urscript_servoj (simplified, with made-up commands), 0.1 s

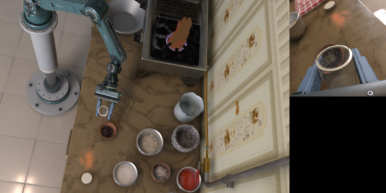R joints -4 55 102 53 -5 -107, 540 -182 76, 37 -77 -52, -93 -31 -21, 47. Camera 757 -597 1429, -8 41 -91, 80 57 18
servoj([-0.0747, 0.9644, 1.7824, 0.9210, -0.0899, -1.8606])
rq_move(146)

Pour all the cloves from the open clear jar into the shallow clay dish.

servoj([-0.1464, 1.1361, 1.7179, 1.1870, -0.1342, -1.8591])
rq_move(152)
